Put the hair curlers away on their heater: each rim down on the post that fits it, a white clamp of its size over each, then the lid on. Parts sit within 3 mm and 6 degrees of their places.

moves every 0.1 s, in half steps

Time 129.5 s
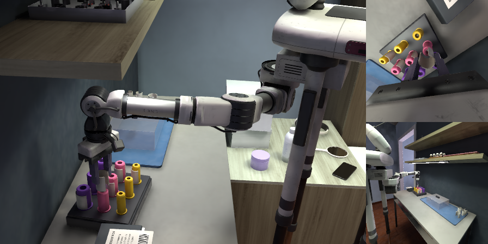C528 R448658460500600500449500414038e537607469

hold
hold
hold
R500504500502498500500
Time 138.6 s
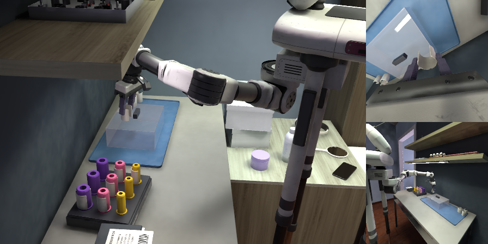C528 R450655559485599507455500411044e520598488

R475500364500494500500
R477500362500494500500
R477500362498494500500
R477500362
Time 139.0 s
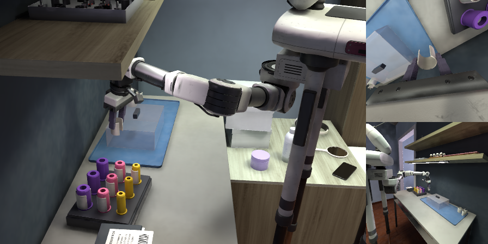C528 R446655532485599507459500409044e529601477

R475500364500496500500
R475500364500494500500
R475500364
R477502364498496500500
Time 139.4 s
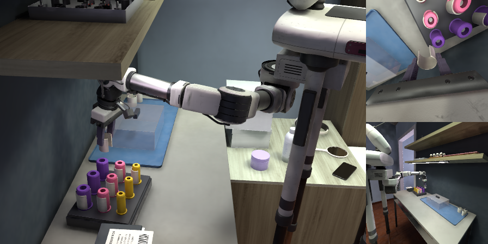C528 R441655508485599507461501408044e535604472

R478506368498496500500
R482512391
R486518423500498500500
R493514461
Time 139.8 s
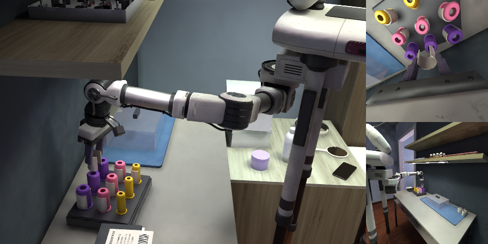C528 R437657484485599506463500407044e536607470

hold
hold
hold
R498500500
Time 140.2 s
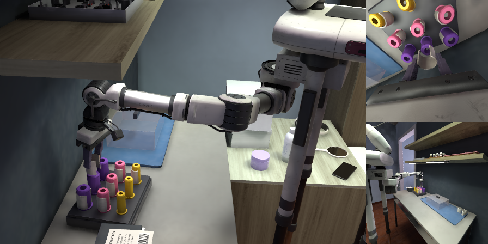C528 R437658481485599506463500407044e535608470

hold
hold
R498504500
R496508499502502500500
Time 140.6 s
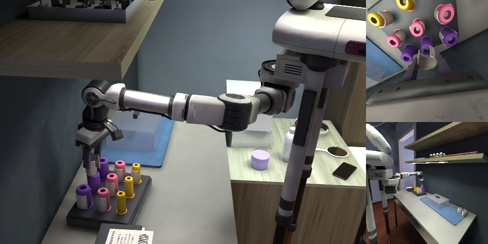C528 R436659481485599506463501407044e535608471

R496518499
R498528498
R500544500
R502556500
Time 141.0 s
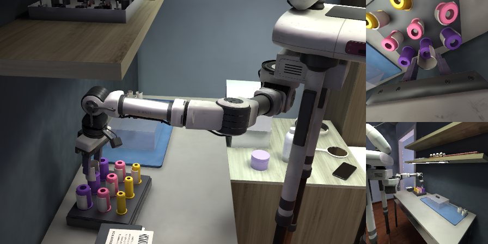C528 R436665481485599507462501407044e535611470

R500564500
R500562500500502500510
R500544500500502500507
R500522500
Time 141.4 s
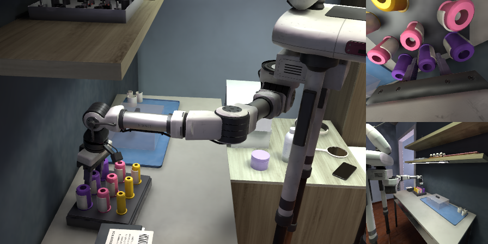C528 R436676481486599508462501408051e535616469

R500506500
hold
hold
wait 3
R500470500
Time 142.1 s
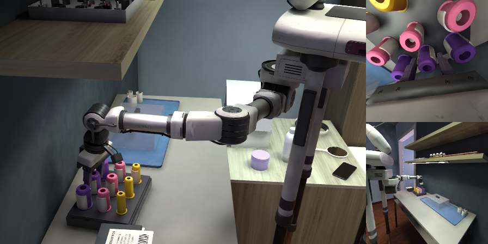C528 R436676481486599508462501408051e535617469

R501440504500500502496
R501408526
R503404552
R500426591500504500500
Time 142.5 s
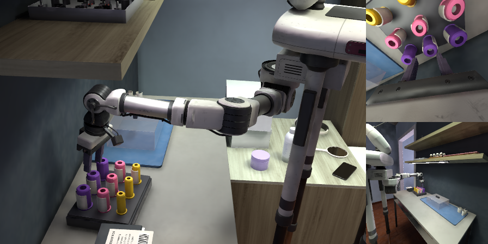C528 R436661485485599508462501408047e535609470

R501462618500506500500
R502494636500506502500
R503506638500504502500e471500521
R503512638502506502500e464504527
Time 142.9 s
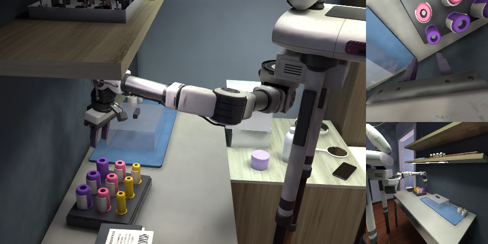C528 R437657510484598508459500409047e531605474

R501514638502506502500
R503514638503506504500
R503512638503506504500
R503512638503508504500
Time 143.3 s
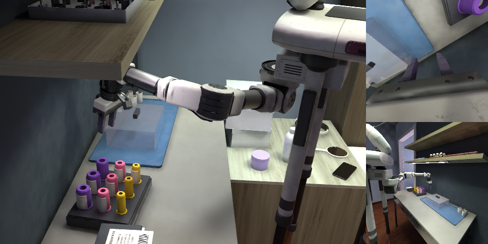C528 R437659534483598510455501410047e523605482

R501514638500508502500
R503514638500508502500
R503512638503508504500
R503512638503508504500
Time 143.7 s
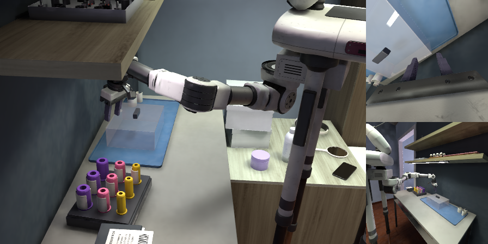C528 R438662566481598511450501413047e512605494

R503512638503508504500
R501512638503508504500
R503512638503506504500
R503512638503506504500
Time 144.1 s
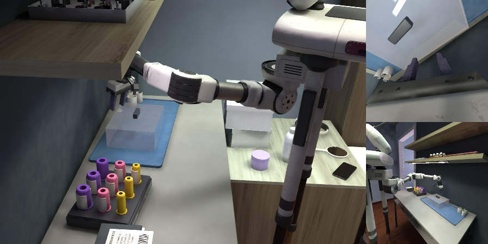C528 R438664593480597514446501416047e503606512

R503512638503508504500
R503512638503508504500
R503512640503506504500
R503512640501506504500
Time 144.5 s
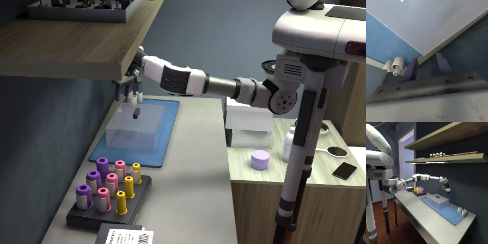C528 R439667621479596516442501419047e497608533

R503512638500506502500
R503512638502506502500
R501514638503506504500
R501516638503506504500
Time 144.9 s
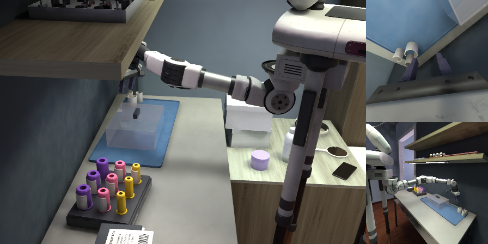C528 R439670648479596517438500421047e497612560

R502518632503506504500
R501522608
R499524575
R499518537
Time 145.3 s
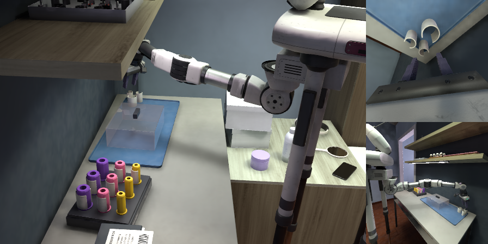C528 R440674670478596518436500423047e504618585

R498508513
hold
hold
hold
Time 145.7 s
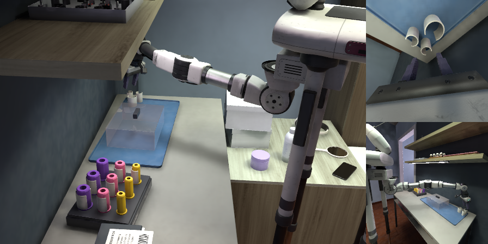C528 R440675672477596519436500423047e505619587

R496512503500502500500
R497526505
R497550505
R498560502500500500475
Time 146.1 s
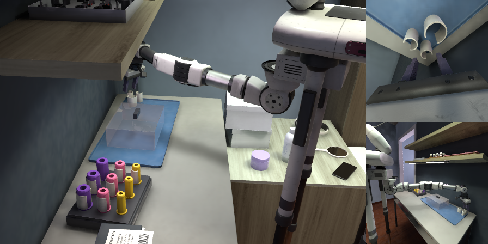C528 R439682673478596519436500423047e506622589

R500552502
R500530500
R500510500
hold
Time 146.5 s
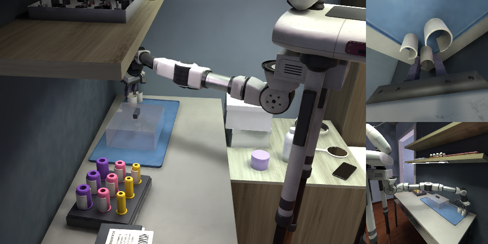C528 R439687673478596519436500423030e506625589

hold
hold
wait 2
R500470500
R500438498500498500500
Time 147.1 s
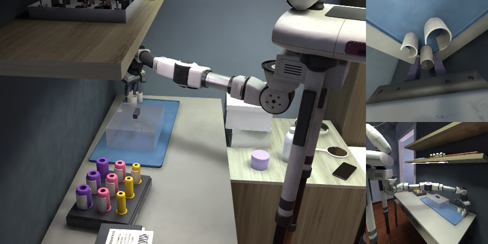C528 R439684673478596519436500423030e506625589

R502400487500492500500
R503384471500484500500
R506384444500472500500
R509400415500462500500
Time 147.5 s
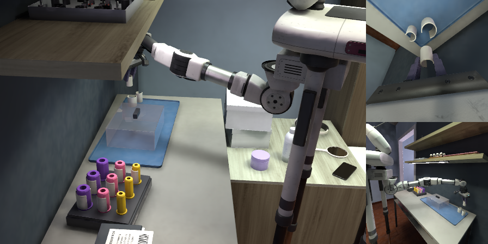C528 R440662665475595516447500415030e503612582

R512434388500454498500
R513466370500448498500
R513490361500444498500
R513498359500442498500
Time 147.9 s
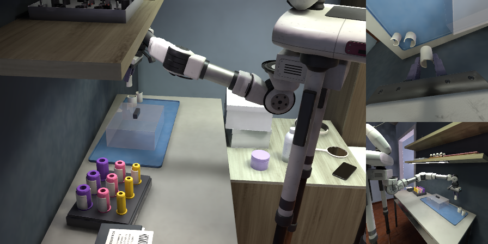C528 R442655643471595508476500403030e499601557

R515502359500440498500
R517504357500436498500
R517504357500434498500e510486399
R517502357500432498500e508508401
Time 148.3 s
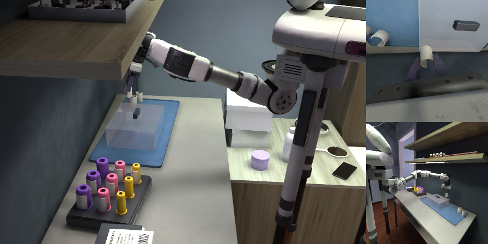C528 R446655611471595494524501403030e500596535

R517502357500430498500
R517502359500430498500
R519502358500428498500
R519502358500428498500
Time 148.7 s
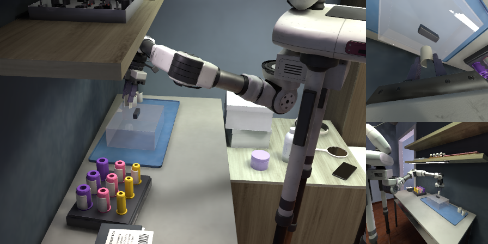C528 R449655583478596481566501425030e504595517

R519502358500428498500
R519502360500428498500
R519502360500428498500
R519500360500428500500
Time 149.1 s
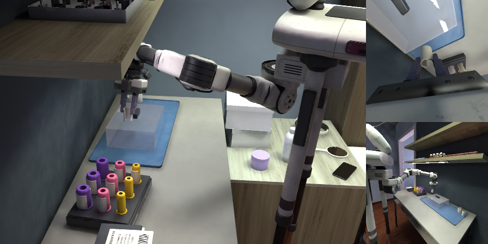C528 R453655556490596473594500465030e513592502

R522500362500430500500
R522500362500432498500
R520502364500434498500
R520500364500436498500
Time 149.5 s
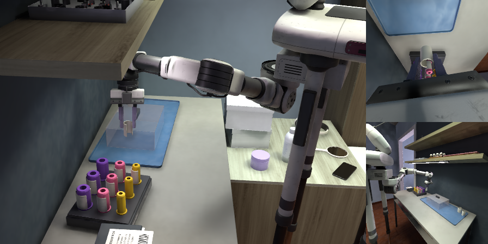C528 R457656528504596471599500512030e523590489

R520500366498438500500e551506446
R520500366500442500500e549518446
R518500367500444500500e546520451
R518500367500448500500
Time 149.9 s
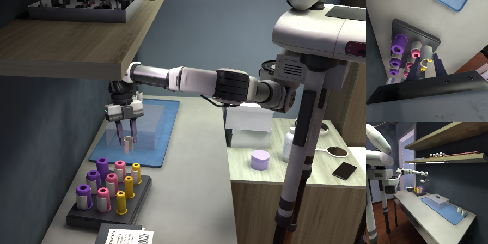C528 R461655501515596475586500550030e533592478

R518502367498450500500
R519506370500456500500
R515514394500466500500
R511518425500476500500
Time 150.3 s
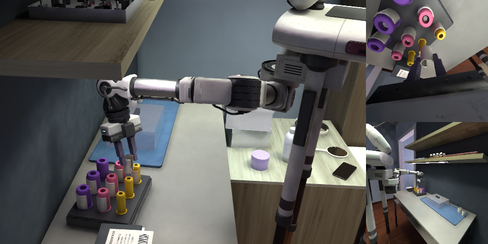C528 R465657478521596481569500572030e541594472

R503514463
R501506486498496500500
hold
hold
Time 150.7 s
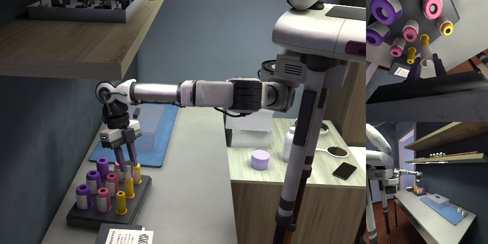C528 R465659475522596480566500575030e541595471

hold
R498500500500502498500
R498504498
R498516498500502498500
R500528500
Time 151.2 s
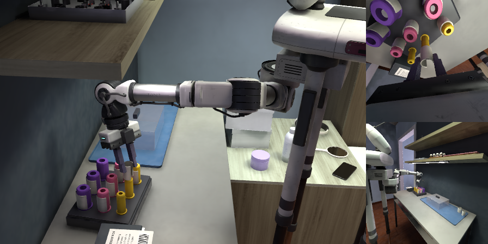C528 R465660474522595480567500574030e541596471

R500544500
R500554500
R500562500
R500560500500500500510
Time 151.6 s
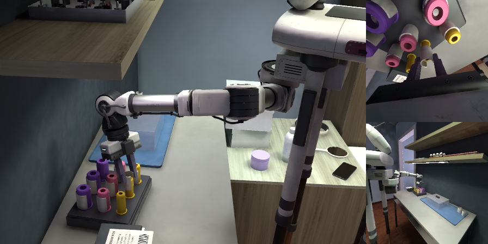C528 R465670474523595480567500574030e540600470

R500544500500500500508
R500524500
hold
hold
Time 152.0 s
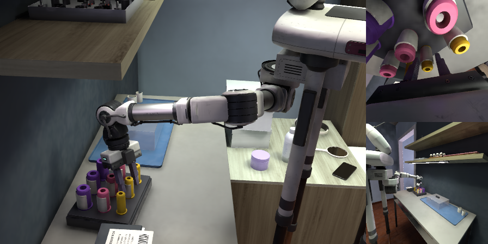C528 R465676474523595480567499574038e539603469

hold
hold
hold
R500472500
R499442504500502500500
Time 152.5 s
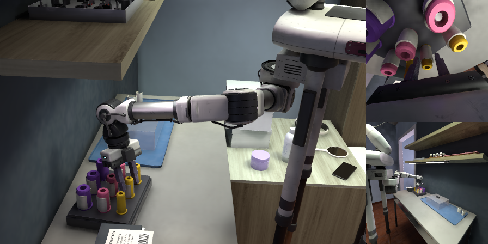C528 R465673475523595480568499574038e539603469

R497420527500508500500
R494424558500518500517
R489450596500532502500e484472521
R485478621500542502500e474488523
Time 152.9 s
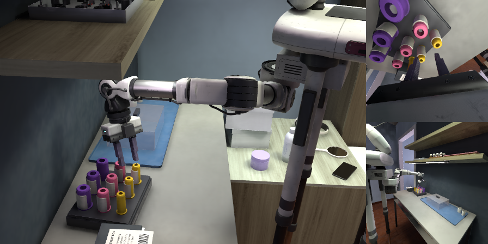C528 R463660488518596477578500562039e539595473

R484496633502550500500
R482500633502556500500
R482500633504560501500
R482500633504564501500
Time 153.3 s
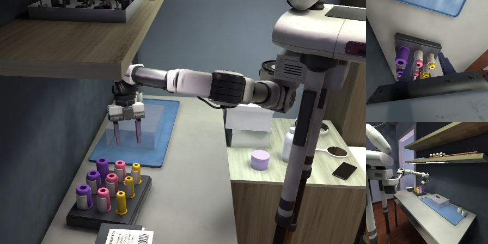C528 R460660515508596473596500528055e531594479

R482500635504566501500
R480500638504568499500
R482500635504570499500
R482500637504572499500
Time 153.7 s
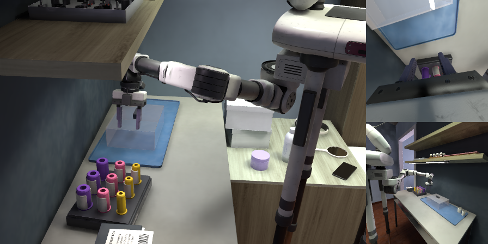C528 R456660542496597475598499480055e521595489

R482500637504574501500
R482500637504576499500
R482500637504576499500
R482500637504576497500e450524572
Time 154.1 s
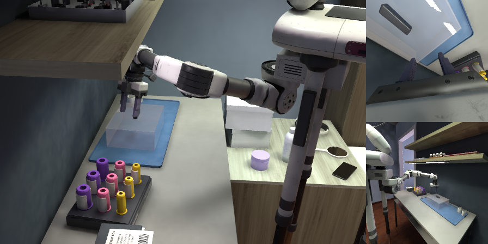C528 R453660569485597482575500434055e511597501

R485500639504576497500
R485500639502576498500
R485500639502574498500
R487500639502574498500
